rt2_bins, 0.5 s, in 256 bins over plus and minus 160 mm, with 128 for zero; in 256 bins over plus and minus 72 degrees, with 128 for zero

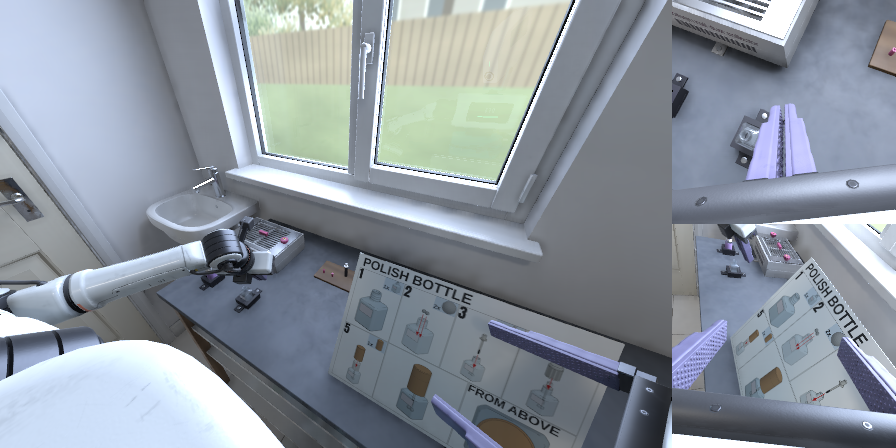R 364 -1 275, 29 85 -44, 96 -24 16, 128. L 376 517 101, 41 35 -84, 63 -77 -1, 4. Base. Camera 141 55 591, 66 51 -55, 61 -79 0

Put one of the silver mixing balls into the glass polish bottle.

0 128 128 128 128 128 128 0 99 158 117 128 128 129 255 128 128 128
